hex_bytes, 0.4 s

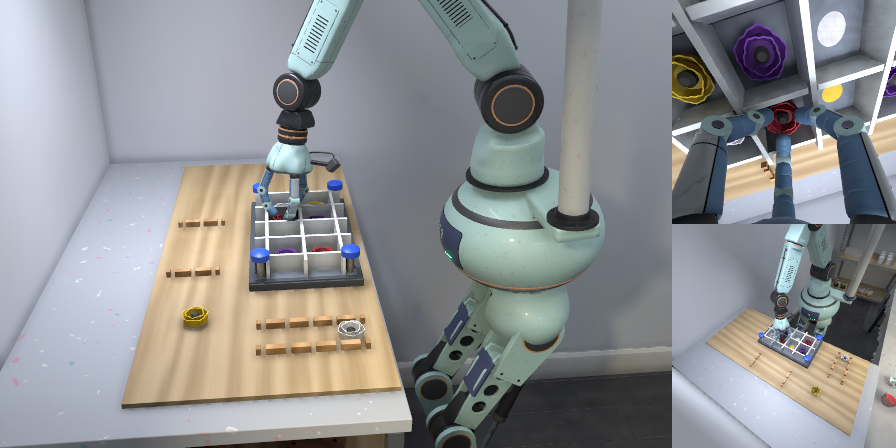R -107 618 1280, -12 98 -15, -63 -19 -76, 28, tips 0 -21 146, 19 10 146, -19 10 146. Base. Camera 685, 0 45 89, 100 0 0

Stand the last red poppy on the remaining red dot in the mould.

800800800800800800C5D8007B780985A83781A7A883981A800800800
